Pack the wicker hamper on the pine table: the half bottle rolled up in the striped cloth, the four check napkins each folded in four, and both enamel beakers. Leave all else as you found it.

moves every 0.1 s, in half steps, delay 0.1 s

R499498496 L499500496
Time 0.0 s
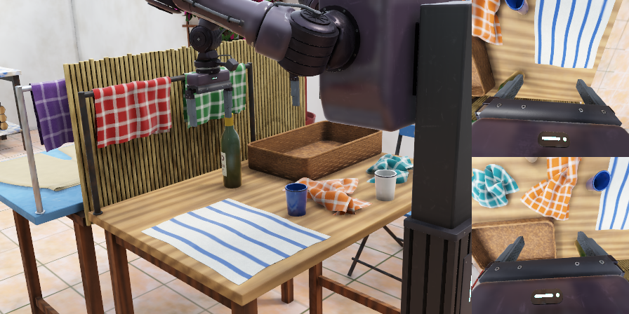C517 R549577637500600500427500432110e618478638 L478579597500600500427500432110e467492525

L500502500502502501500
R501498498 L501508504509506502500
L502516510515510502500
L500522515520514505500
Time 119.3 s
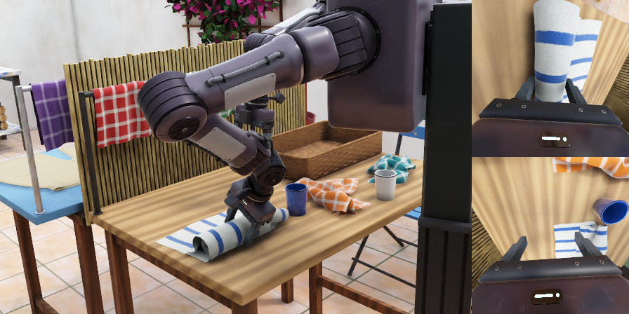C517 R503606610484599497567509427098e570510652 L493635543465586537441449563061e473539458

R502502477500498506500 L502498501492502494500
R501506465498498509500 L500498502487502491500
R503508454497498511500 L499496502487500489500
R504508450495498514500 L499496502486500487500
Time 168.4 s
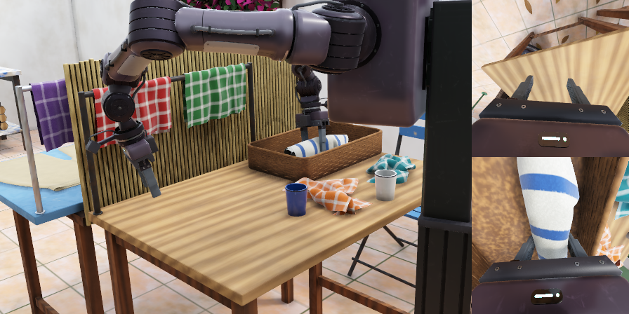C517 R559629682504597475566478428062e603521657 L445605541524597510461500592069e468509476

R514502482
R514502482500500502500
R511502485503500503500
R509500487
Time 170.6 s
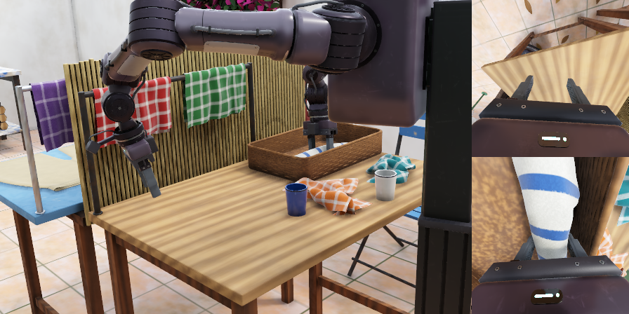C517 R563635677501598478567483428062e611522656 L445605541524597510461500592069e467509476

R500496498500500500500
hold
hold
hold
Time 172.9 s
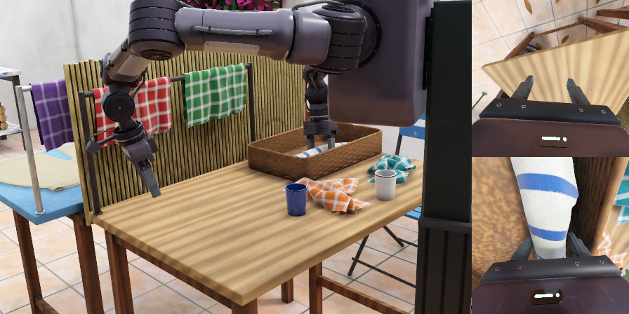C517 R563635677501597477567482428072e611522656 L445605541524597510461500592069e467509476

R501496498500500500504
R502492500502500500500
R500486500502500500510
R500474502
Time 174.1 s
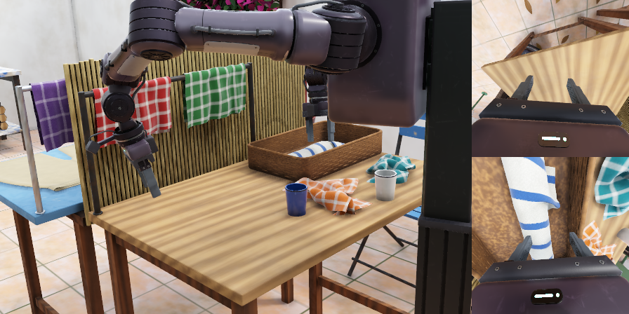C517 R563619680501597478567483428077e616519655 L445605541524597510461500592069e467509476

R500480502
R501488498
hold
R501498498
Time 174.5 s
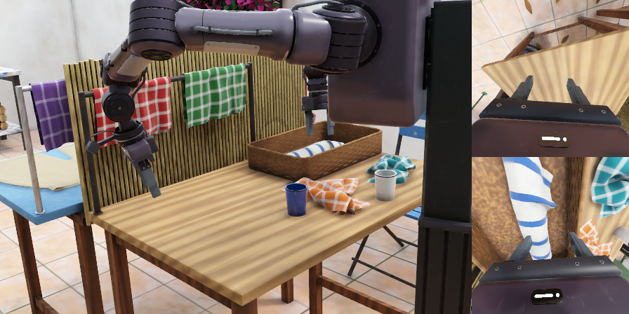C517 R563615681502597478567482428077e616518655 L445605541524597510461500592069e467509476

hold
hold
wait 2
R500500498
hold
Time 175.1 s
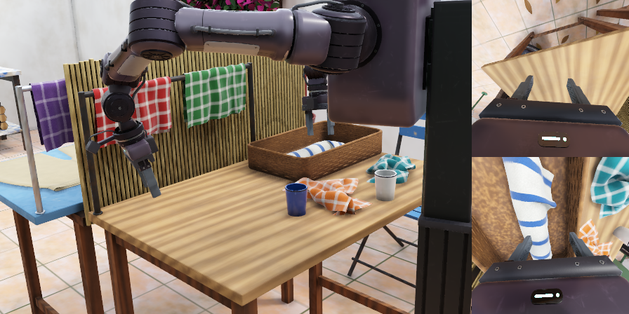C517 R563615682502597478567482428077e616518655 L445605541524597510461500592069e467509476

hold
R501498498502500501503
R500500498505500503500
R496502501506500507508
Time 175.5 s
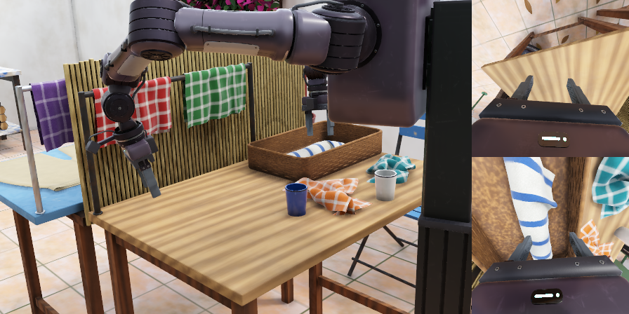C517 R563615682501598479567484428077e616518655 L445605541524597510461500592069e467509476

R491508504511500512500
R489512507516500514512
R489514507517500516500
R487514507517500516505
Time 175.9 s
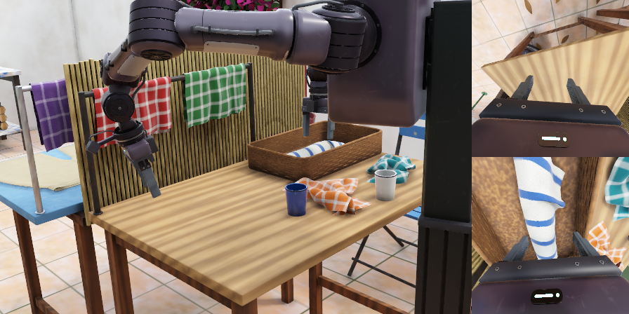C517 R561618683492599488568496427091e622519653 L445605541524597510461500592069e467509476

R486512508519500516500
R487512507519500516500
R491510504514500513500
R495504503508500508500
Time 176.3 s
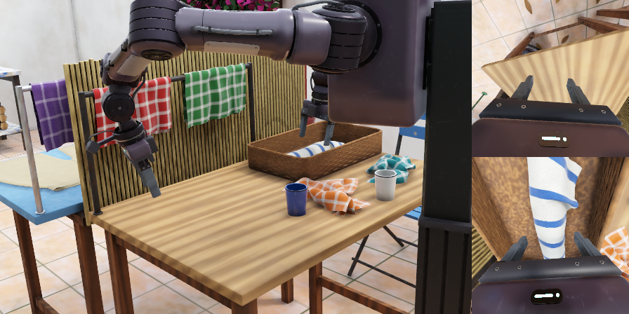C517 R558621686481598501567514427096e629520650 L445605541524597510461500592069e467509476

R498500500
R500500498502500501503
hold
hold
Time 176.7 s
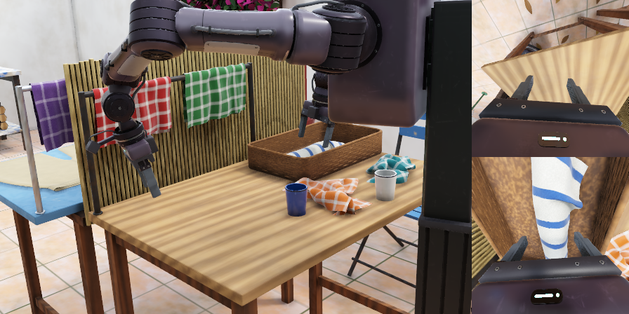C517 R557622686478597504567518428096e630521649 L445605541524597510461500592069e467509476

hold
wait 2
R500502498
R498510499500500500495
R497520497
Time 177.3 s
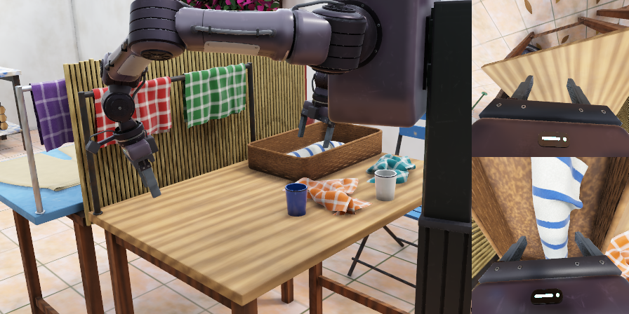C517 R557622686478597504567518428099e630521649 L445605541524597510461500592069e467509476

R495526497500500502492
R496528499
R496528499502500501497
R493528498
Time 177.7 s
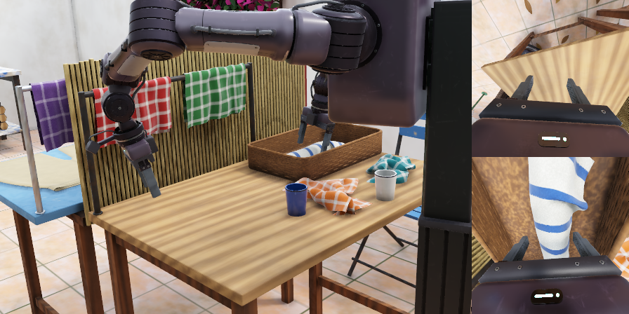C517 R556628686477597504567518428091e627521651 L445605541524597510461500592069e467509476

R495526497502500501500
R497520497
R497514497500500502500
hold
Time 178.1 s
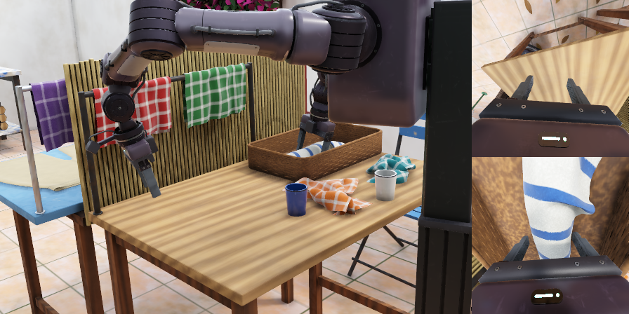C517 R555634686477597505567520428090e624522652 L445605541524597510461500592069e467509476

hold
R501498498500500500479
hold
hold
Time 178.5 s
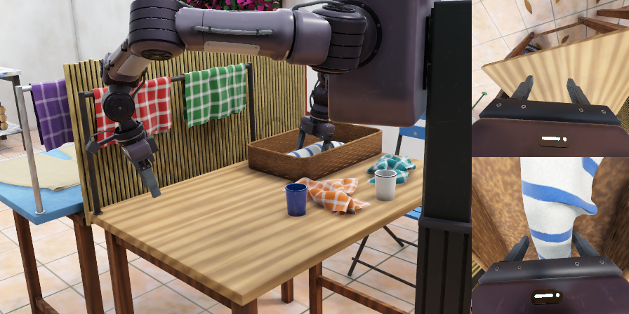C517 R554635686476597505567520428090e623522652 L445605541524597510461500592069e467509476

hold
hold
R501496498502500500497
R501496498502500500490
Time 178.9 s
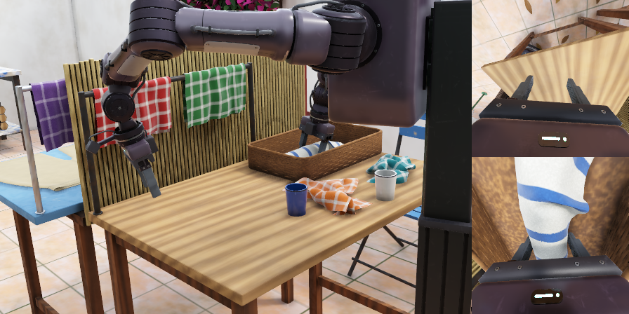C517 R554635687476597505567520428066e623522653 L445605541524597510461500592069e467509476

hold
R501498498500500502504
hold
R501496498500500500500
